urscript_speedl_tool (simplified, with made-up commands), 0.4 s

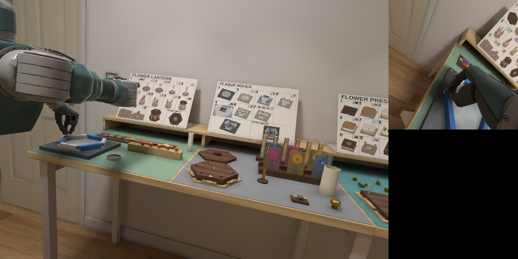R -552 276 995, 3 100 0, 27 -1 96, 0, tips 13 39 122, 22 44 121, 7 63 126, -10 43 56, -22 42 51. Base. Camera 334, 2 20 98, 99 -10 0

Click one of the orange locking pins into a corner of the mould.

speedl(in_tool([0.002, 0.006, -0.025, -0.01, 0.01, 0.00]), a=5)
rq_move(255)
set_thumb([0.002, 0.000, -0.002])
set_index([0.000, 0.000, 0.000])
set_middle([0.000, 0.000, 0.000])
set_ring([0.000, 0.000, 0.000])
set_little([0.000, 0.000, 0.000])
set_base([0.000, 0.000, 0.000])
